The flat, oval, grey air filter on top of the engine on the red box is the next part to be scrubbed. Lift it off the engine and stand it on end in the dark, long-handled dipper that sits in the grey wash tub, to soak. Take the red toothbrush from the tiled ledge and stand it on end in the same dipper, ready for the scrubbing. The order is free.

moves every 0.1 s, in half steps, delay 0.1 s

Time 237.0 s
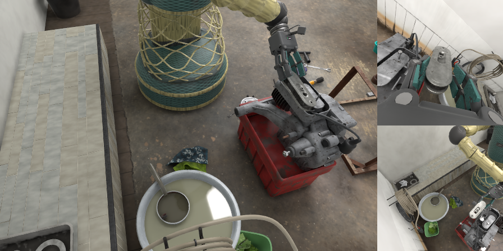C554 R590654415520544413414466463056e495564411

R413520446504490536500
R415526447505490534500e444458490
R414532449506490534500e446464490
R416536450506488534500e448472491
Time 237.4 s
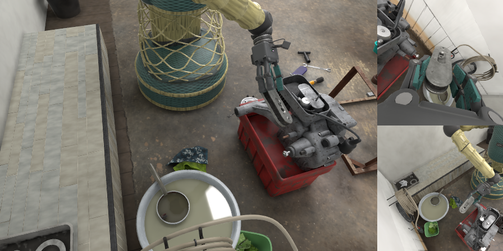C554 R571659404514552416428447455056e482555408

R418544452507488533500
R418550452507486533500
R418552450507486533500
R419552453509486533500
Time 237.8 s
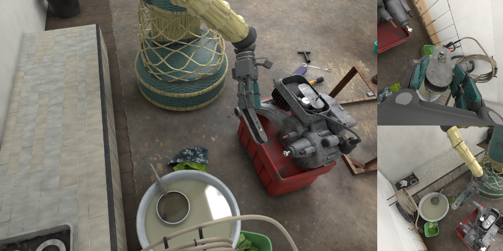C554 R551671391508559420451432445056e469550406

R419552453510484531500
R421550454510484529500
R419552453508484529500
R419552453510482529500
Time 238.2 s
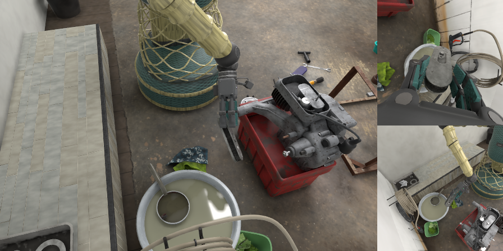C554 R533682381503566425475428435056e461549405

R419552453510482529500
R419550453511482528500
R419552453512480526500
R419552453512480526500
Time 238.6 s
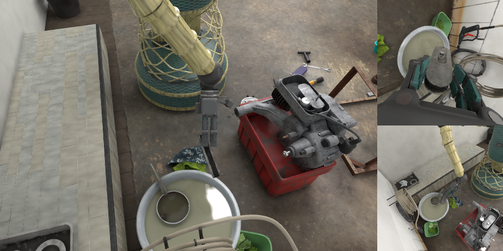C554 R518692372500572430497430428056e457549404

R421552454512480526500
R423554454512480526500
R423558454512480524500e503514497
R424560457513478522500e508520496
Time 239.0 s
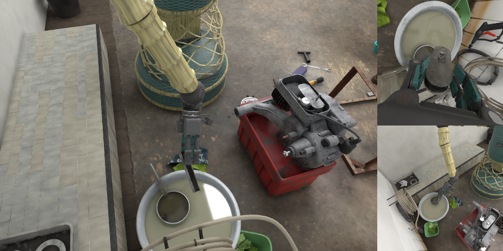C554 R501705361496578437521439424056e454551404

R432558460511478521500
R442552466510482519500
R456542475508486514500
R470528482505490508500
